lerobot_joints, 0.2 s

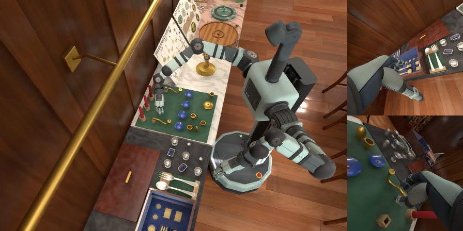R joints 108 30 32 67 0 -44 -91, 597 -194 101, 1 4 -100, 28 96 4, 28, tips 13 19 105, 20 59 105, 5 59 105, -9 34 56. L joints 170 70 47 115 83 -11 -50, 424 369 355, 0 0 -100, -100 -1 0, 81, tips 13 10 103, 18 -89 104, 3 -89 105, -11 -90 102. Torso joints 717. Base. Camera 711 687 1344, -12 -55 -83, -97 24 -2
{"right_j1.pos": 107.8, "right_j2.pos": 29.8, "right_j3.pos": 32.0, "right_j4.pos": 66.9, "right_j5.pos": 0.0, "right_j6.pos": -44.2, "right_j7.pos": -91.4, "right_grip.pos": 35, "right_thumb_x.pos": 13.0, "right_thumb_y.pos": 18.6, "right_thumb_z.pos": 104.7, "right_index_x.pos": 19.9, "right_index_y.pos": 59.1, "right_index_z.pos": 105.4, "right_middle_x.pos": 5.1, "right_middle_y.pos": 59.4, "right_middle_z.pos": 105.3, "right_ring_x.pos": -8.7, "right_ring_y.pos": 33.6, "right_ring_z.pos": 56.0, "left_j1.pos": 170.3, "left_j2.pos": 70.4, "left_j3.pos": 47.3, "left_j4.pos": 114.7, "left_j5.pos": 83.5, "left_j6.pos": -11.2, "left_j7.pos": -50.1, "left_grip.pos": 100, "left_thumb_x.pos": 12.6, "left_thumb_y.pos": 10.3, "left_thumb_z.pos": 103.3, "left_index_x.pos": 17.7, "left_index_y.pos": -89.0, "left_index_z.pos": 104.3, "left_middle_x.pos": 3.4, "left_middle_y.pos": -89.5, "left_middle_z.pos": 105.3, "left_ring_x.pos": -10.5, "left_ring_y.pos": -90.1, "left_ring_z.pos": 102.1, "t1.pos": 717.2, "forward.pos": 0.0, "left.pos": 0.0, "turn_left.pos": 0.0}

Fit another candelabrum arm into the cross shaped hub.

{"right_j1.pos": 103.4, "right_j2.pos": 25.0, "right_j3.pos": 35.1, "right_j4.pos": 62.9, "right_j5.pos": 3.2, "right_j6.pos": -35.1, "right_j7.pos": -83.1, "right_grip.pos": 35, "right_thumb_x.pos": 13.0, "right_thumb_y.pos": 18.2, "right_thumb_z.pos": 104.5, "right_index_x.pos": 20.6, "right_index_y.pos": 59.0, "right_index_z.pos": 105.6, "right_middle_x.pos": 5.3, "right_middle_y.pos": 59.8, "right_middle_z.pos": 105.4, "right_ring_x.pos": -8.7, "right_ring_y.pos": 33.6, "right_ring_z.pos": 55.9, "left_j1.pos": 170.4, "left_j2.pos": 70.4, "left_j3.pos": 47.4, "left_j4.pos": 114.8, "left_j5.pos": 83.6, "left_j6.pos": -11.2, "left_j7.pos": -50.0, "left_grip.pos": 100, "left_thumb_x.pos": 12.6, "left_thumb_y.pos": 10.3, "left_thumb_z.pos": 103.3, "left_index_x.pos": 17.8, "left_index_y.pos": -89.0, "left_index_z.pos": 104.3, "left_middle_x.pos": 3.4, "left_middle_y.pos": -89.5, "left_middle_z.pos": 105.3, "left_ring_x.pos": -10.6, "left_ring_y.pos": -90.1, "left_ring_z.pos": 102.1, "t1.pos": 717.2, "forward.pos": 0.0, "left.pos": 0.0, "turn_left.pos": 0.0}
